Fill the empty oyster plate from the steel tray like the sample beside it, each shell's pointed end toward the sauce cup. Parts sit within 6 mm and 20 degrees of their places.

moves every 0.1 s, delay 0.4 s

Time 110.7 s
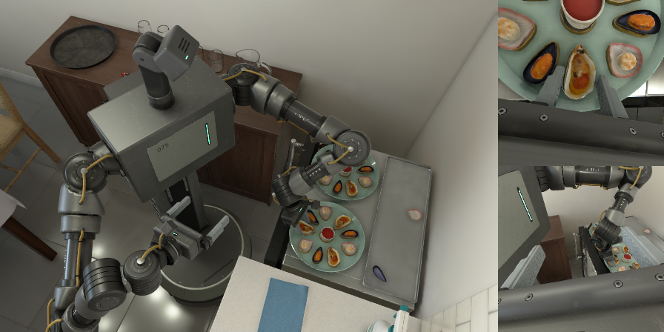C558 R470706355557524579582483446110e389737291 L547809386537590476445500416051e569709403

L478456465
L476460461e464449481
L476467461e463455482
L478474466e468467486
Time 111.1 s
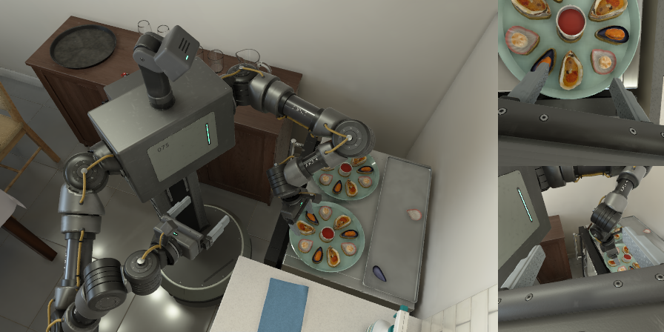C558 R470706355557524579582483446110e389737291 L542791380537590476445500416100e562689396

L485485479
hold
L500500499
hold
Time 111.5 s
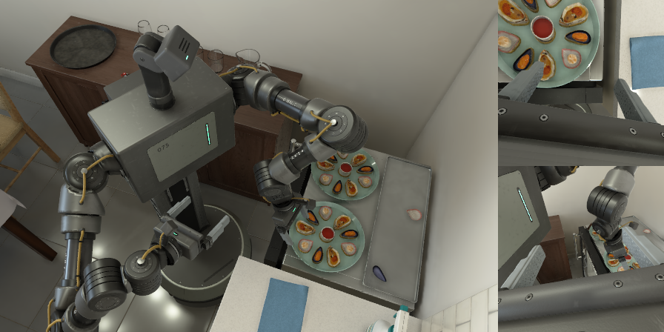C558 R470706355557523579582483446110e389737291 L534778367537590476445500416100e549672390

hold
hold
hold
hold
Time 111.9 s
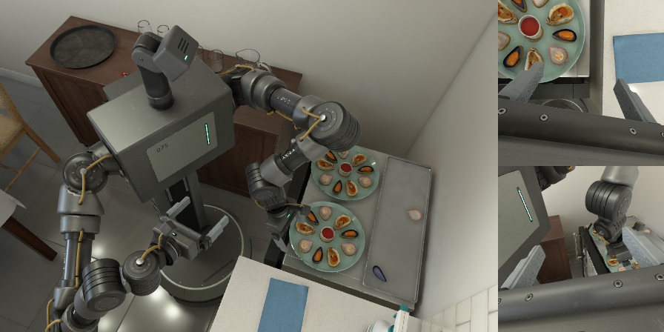C558 R470706355557524579582483446110e389737291 L531776363537590476445500416100e547671389

hold
hold
hold
hold
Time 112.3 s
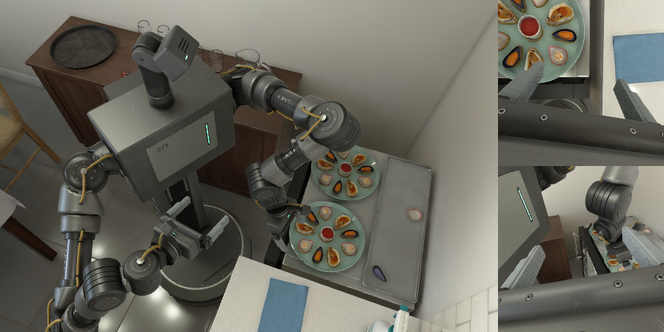C558 R470706355557523579582483446110e389737291 L531776363537590476445500416100e547671389

hold
hold
hold
hold
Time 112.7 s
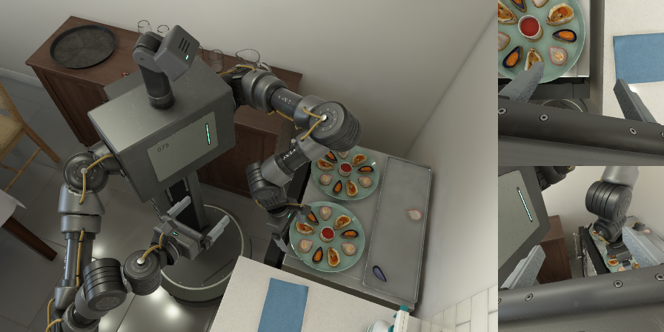C558 R470706355557524579582483446110e389737291 L531776363537590476445500416100e547671389

hold
hold
hold
hold
